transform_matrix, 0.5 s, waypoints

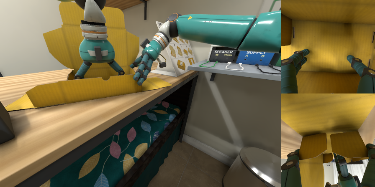R 572 -20 886, -10 70 -71, -99 -14 -1, 126, tips 0 -76 144, 12 96 134, -12 101 130. L 520 76 859, 18 6 -98, 26 -97 -1, 101, tips 0 58 145, 12 -56 147, -12 -64 145. Base. Head -7 25. Camera 191 -12 979, 90 -11 -42, -12 -99 0
right matrix: 0.105 -0.990 -0.095 0.572 -0.699 -0.142 0.701 -0.020 -0.707 -0.007 -0.707 0.886; gripper: 0.126; thumb: 0.000 -0.076 0.144; index: 0.012 0.096 0.134; middle: -0.012 0.101 0.130
left matrix: 0.951 0.256 0.175 0.520 0.249 -0.967 0.060 0.076 0.184 -0.013 -0.983 0.859; gripper: 0.101; thumb: 0.000 0.058 0.145; index: 0.012 -0.056 0.147; middle: -0.012 -0.064 0.145
base: 0.000 0.000 0.000
head: -0.122 0.435

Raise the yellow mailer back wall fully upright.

right matrix: 0.124 -0.985 -0.119 0.568 -0.696 -0.172 0.697 -0.016 -0.707 -0.004 -0.707 0.885; thumb: 0.000 -0.077 0.144; index: 0.012 0.094 0.134; middle: -0.012 0.098 0.132
left matrix: 0.953 0.253 0.166 0.519 0.242 -0.967 0.081 0.080 0.181 -0.037 -0.983 0.845; gripper: 0.087; thumb: 0.000 0.056 0.146; index: 0.012 -0.055 0.147; middle: -0.012 -0.056 0.147
head: -0.124 0.434
